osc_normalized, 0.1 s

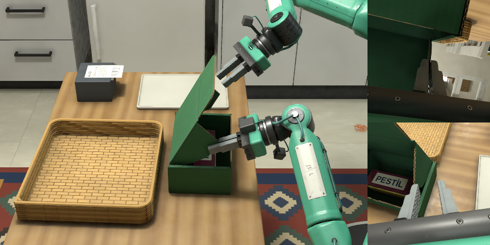R 572 -87 181, 78 24 -58, 34 -94 6, 29. L 610 158 134, 94 -1 -34, 0 100 -3, 3. Base. Camera 674 1293 999, 0 -82 -57, -100 0 -1

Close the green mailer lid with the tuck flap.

[0.029, -0.025, 0.033, -0.023, 0.027, 0.104, 0.32, 0.000, 0.000, 0.000, 0.000, 0.000, 0.000, 0.92, 0.000, 0.000, 0.000]
